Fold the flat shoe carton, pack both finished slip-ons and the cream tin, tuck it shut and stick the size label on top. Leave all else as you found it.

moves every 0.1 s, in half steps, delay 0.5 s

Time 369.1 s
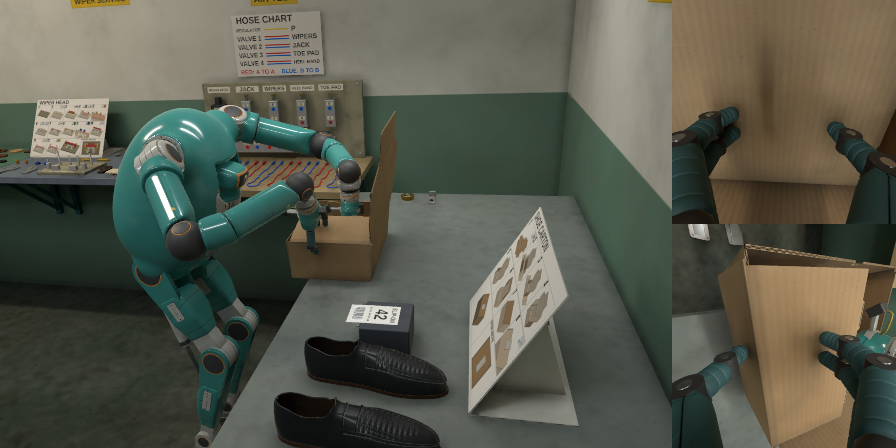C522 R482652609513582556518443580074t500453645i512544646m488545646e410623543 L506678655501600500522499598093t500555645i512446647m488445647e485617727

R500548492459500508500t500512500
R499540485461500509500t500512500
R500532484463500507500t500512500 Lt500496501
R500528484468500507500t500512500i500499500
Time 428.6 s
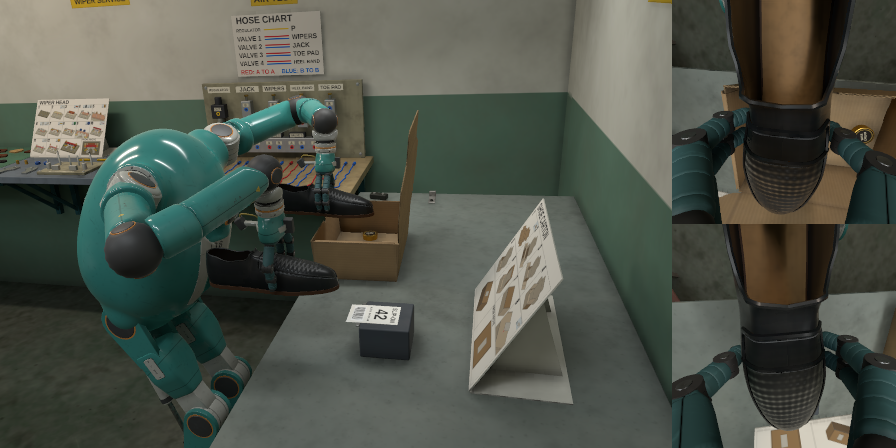C522 R464634524503599512522488597076t500451645i512543647m488546646e413591462 L489635636497599488522512597075t500550646i512460647m488457647e467582712

B491534500
B492533500
B492532500
B492530500
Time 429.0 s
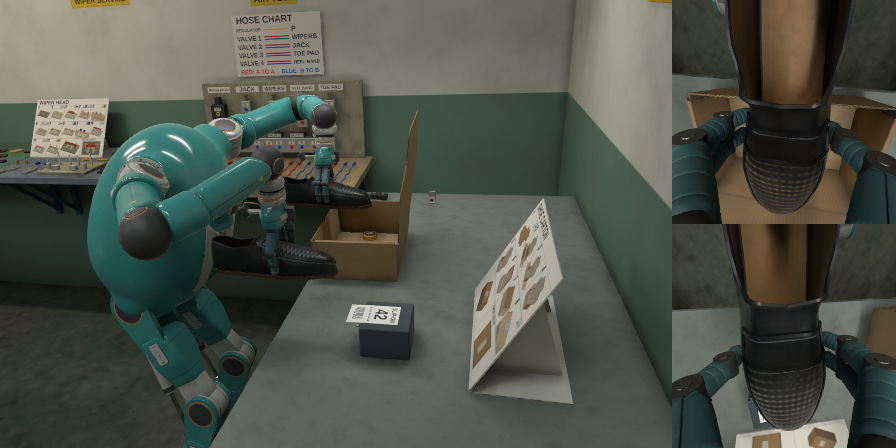C522 R464634542503599512522488597076t500451645i512543647m488546646e412591479 L488635653497599488522512597075t500550646i512460647m488457647e466582729

B492529500
B493528500
B493527500
B493525500
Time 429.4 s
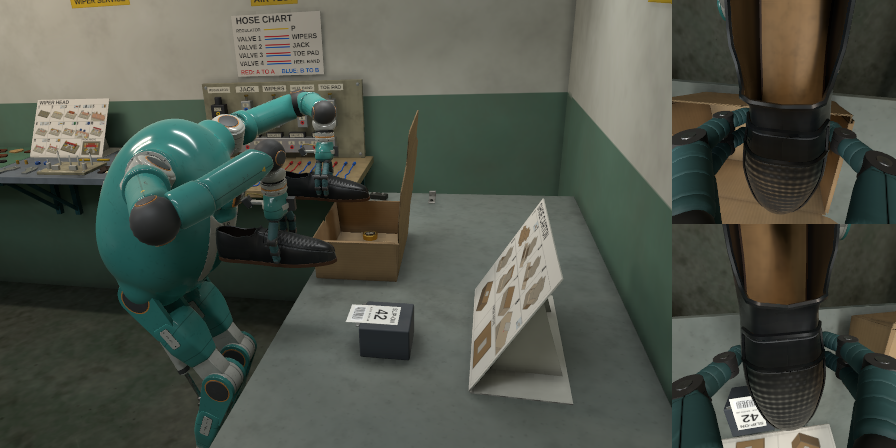C522 R463634557503599512522488597076t500451645i512543647m488546646e412591495 L488635669497599488522512597075t500550646i512460647m488457647e465582745

B494523500
B495522500
B495520500
B495518500
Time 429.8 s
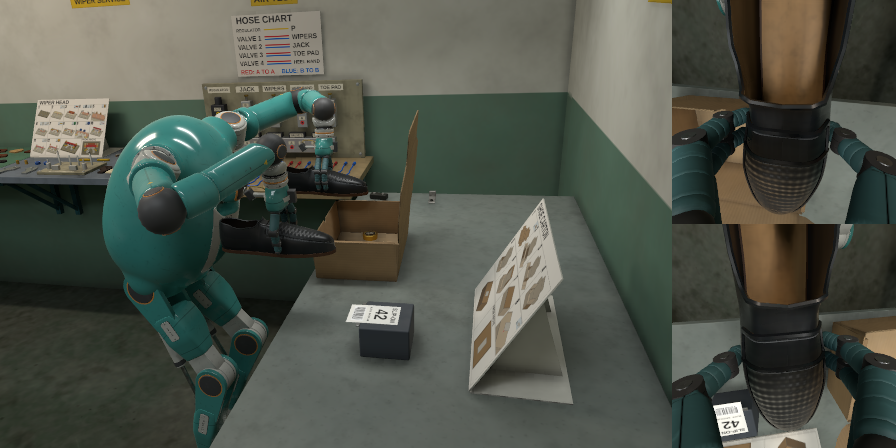C522 R463634572503599512522488597076t500451645i512543647m488546646e411591511 L487635683497599488522512597075t500550646i512460647m488457647e465582761

B495516500
B496514500
B497512500
B498511500
